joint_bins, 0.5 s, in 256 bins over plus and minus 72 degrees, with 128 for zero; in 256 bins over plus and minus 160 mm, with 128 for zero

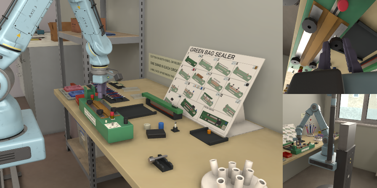R joints 11 27 27 129 -33 34 -107, 436 69 95, 0 0 -100, 73 68 0, 23. Torso joints 456. Base. Camera 79 -977 417, 44 85 -28, 89 -46 0

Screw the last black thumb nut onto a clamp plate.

126 130 126 128 127 125 131 0 128 128 128 128
